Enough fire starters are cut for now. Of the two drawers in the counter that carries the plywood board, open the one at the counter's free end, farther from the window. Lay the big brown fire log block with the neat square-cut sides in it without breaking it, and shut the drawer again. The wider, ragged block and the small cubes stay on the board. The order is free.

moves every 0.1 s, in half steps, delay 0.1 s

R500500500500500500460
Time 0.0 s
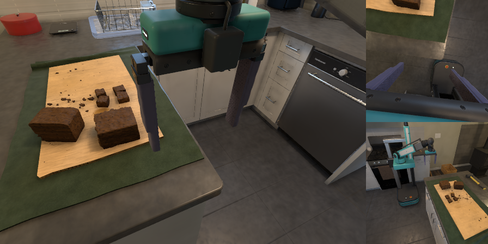C543 R505558303500600500592500540128e526498295

R506508515499502504460
R515520537497504510460
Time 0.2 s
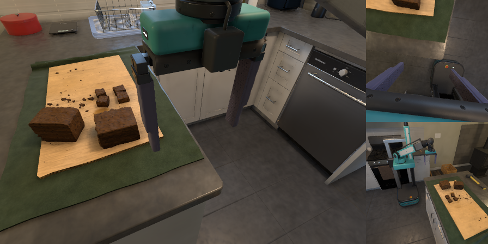C543 R506558304499600500592501539128e527499295

R524534560494506515500
R529542577493510519500
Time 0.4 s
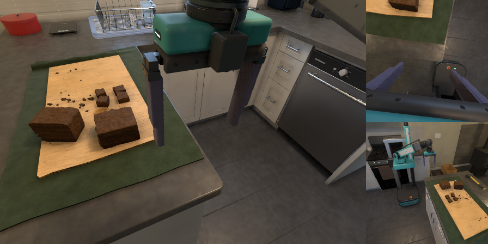C543 R508562310494600497593507537115e533502302

R534548588493512521460
R535550590493510521460
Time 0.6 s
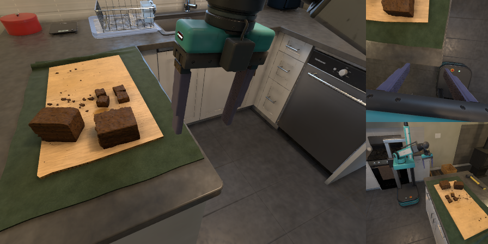C543 R512567319486599495593515533088e541507310

R535548590493510521460
R533550590493512521460
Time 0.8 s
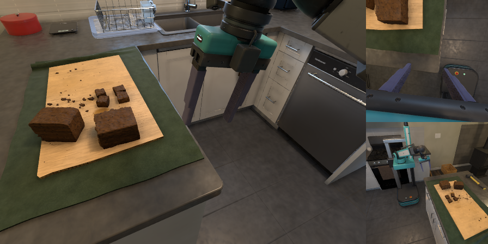C543 R515572329478597492593523529088e549512319

R532552588495510523460
R528556587494508525467
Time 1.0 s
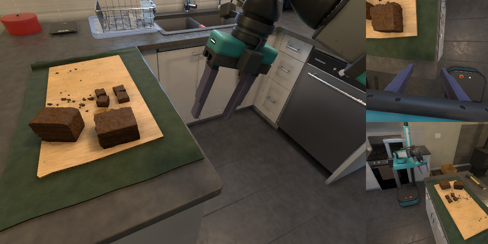C543 R519578338469595491591532525054e557519328

R524562584494508525500
R518570582494508525500
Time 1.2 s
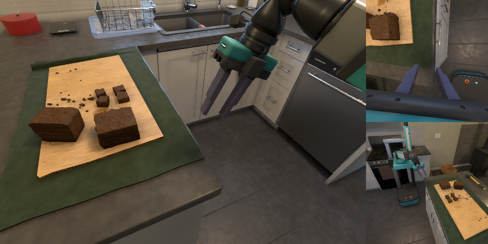C543 R521584347460591489588541521048e564526336

R513576575496504528500
R508578570498502530500
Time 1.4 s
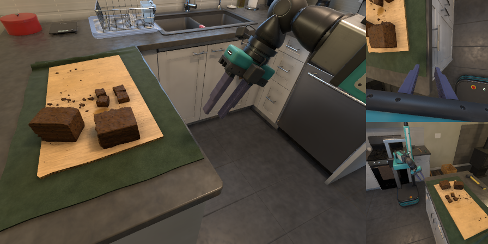C543 R523592355451586488584551519042e571535343

R503584565498502530500
R497588560498500530500
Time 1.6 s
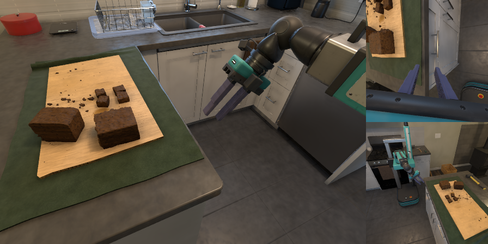C543 R523601362441580487578560518042e576546350

R492592551500498530500
R489594545502498531500
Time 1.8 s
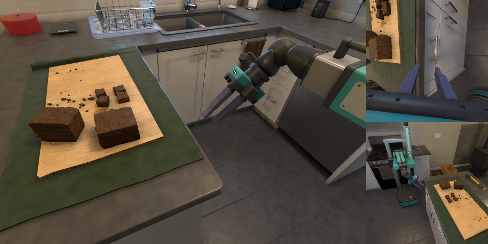C543 R522611368433572486570569518042e580559355

R484594538502496529500
R481592534502496529500
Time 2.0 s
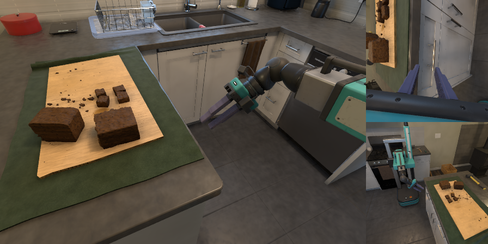C543 R521621372425565485562576519042e583572360

R482578526502496525500
R487556516502496516500
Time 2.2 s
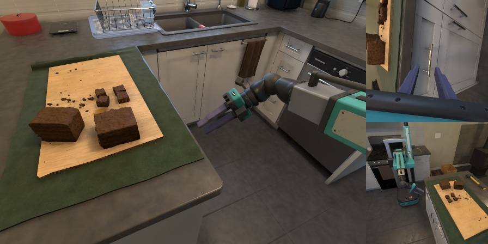C543 R518630375419557484554582521042e585584364

R493532509501498508500
hold
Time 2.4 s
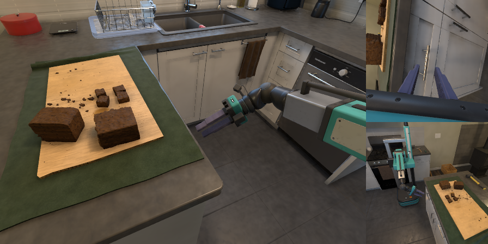C543 R517633376417554483550584521042e585589366

R500502500500500500500
hold
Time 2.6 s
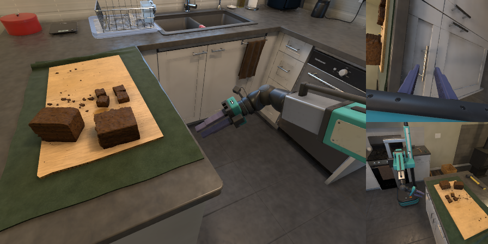C543 R517634376417554483550584521042e585589366

hold
R479510493502500498492
R460520486503500496500
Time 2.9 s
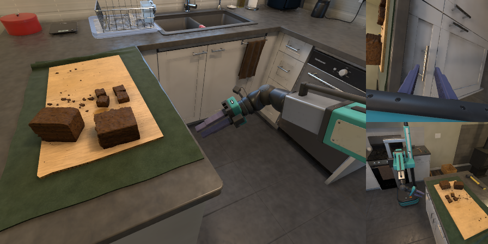C543 R517634376417554483550584521042e583589365

R450524483
R454524485501500496500
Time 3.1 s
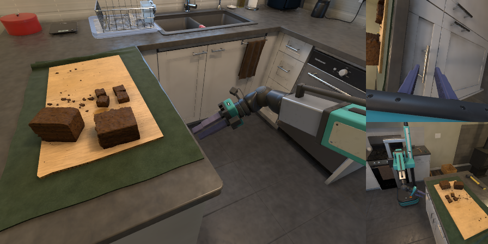C543 R512636374418555484551583522042e578591364

R457524488
R461524490
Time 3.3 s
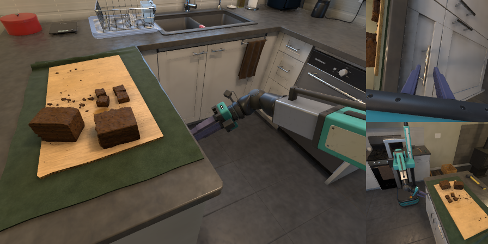C543 R507639372419556483552582523034e574593363

R466522495
R473520494
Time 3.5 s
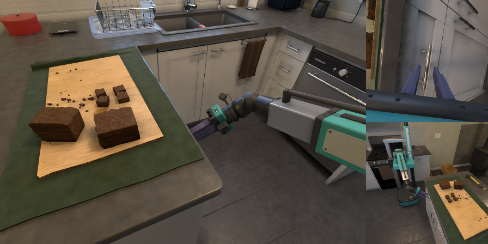C543 R503642371419556484553582523034e571595362

R484512498
hold
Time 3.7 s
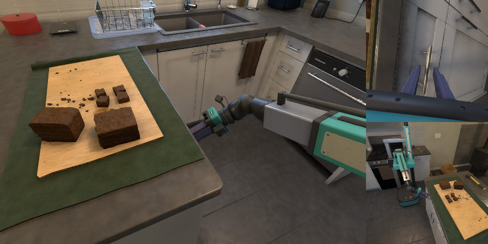C543 R501644371419556483552582522034e569596362

hold
R500498498500500500466
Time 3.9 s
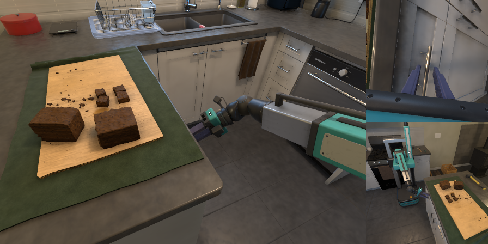C543 R500644371419556484552582522034e569596362

hold
R500500500
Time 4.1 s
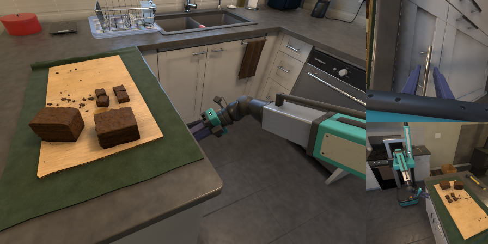C543 R500644371419556484552582522034e569596362

hold
hold
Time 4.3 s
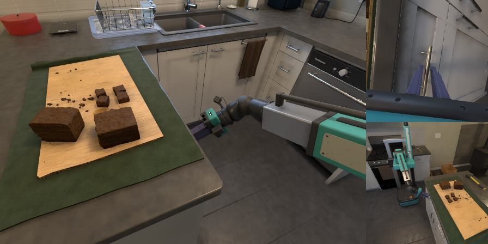C543 R500643371419556484552582522010e569596362

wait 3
R508500503
R515500506
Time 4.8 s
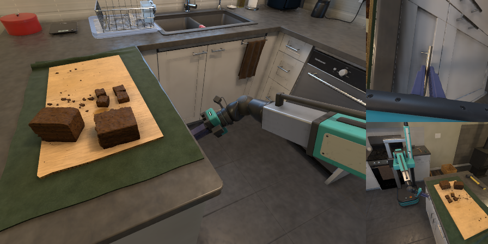C543 R500643371419556484552582522011e569596362

R525500512
R536500515
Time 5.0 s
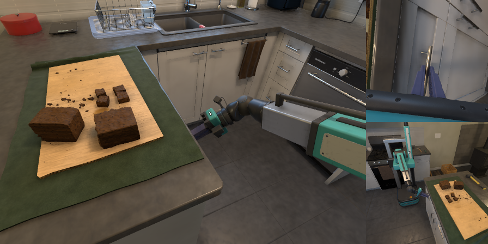C543 R501643371419556483552582522011e570596362

R555500524
R572500531
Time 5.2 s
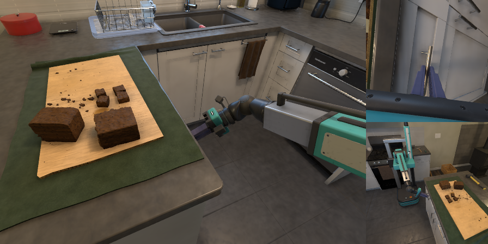C543 R504643372419556483552583522011e574596364

R589500539
R599500543
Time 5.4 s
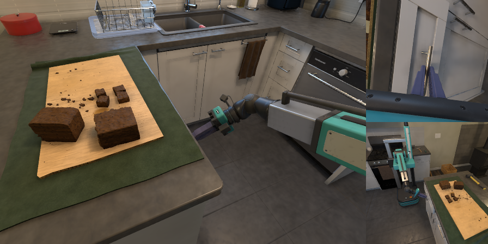C543 R511643375419556483552583522011e580596367

R606500546
R606502546
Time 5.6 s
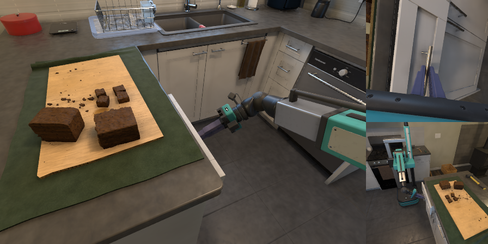C543 R520643380418555483552583522011e589596370

R606502546
R604502546
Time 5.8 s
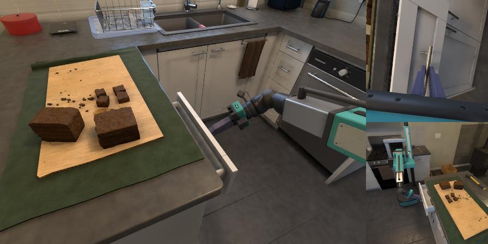C543 R530643384418555483551583522011e597597374

R606502546
R606502546
